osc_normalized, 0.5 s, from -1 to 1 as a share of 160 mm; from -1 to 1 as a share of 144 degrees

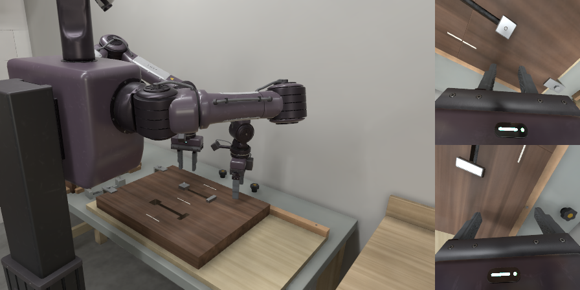R 477 -217 72, 0 0 -100, 94 35 -1, 100. L 475 3 94, 0 -1 -100, -34 94 0, 40. Base. Camera -459 -717 630, 79 50 -35, 54 -84 3

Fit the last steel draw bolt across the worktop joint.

[-0.002, 0.001, 0.001, 0.000, 0.000, 0.000, -0.81, -0.002, 0.001, 0.001, 0.000, 0.000, 0.000, 0.26, 0.030, -0.049, 0.022]
